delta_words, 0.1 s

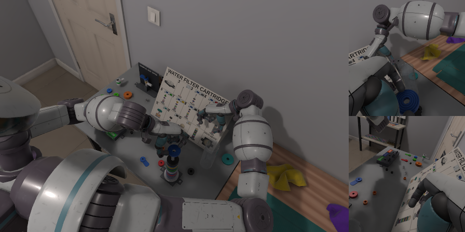R 204 888 591, -17 96 -22, -79 0 62, 37, tips 22 18 143, 23 98 144, 9 54 92. L 32 794 409, 18 94 -29, -85 0 -53, 27, tips 25 -26 134, 25 -90 135, 9 -56 78. Base. Camera 1063, 4 81 59, 100 -4 0

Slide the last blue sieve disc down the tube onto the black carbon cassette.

R right 0 open 1t500500500i500499500m500500499 L left 1 down 4 away 1 tipaway 0 close 15t500496499i500505499m500500500
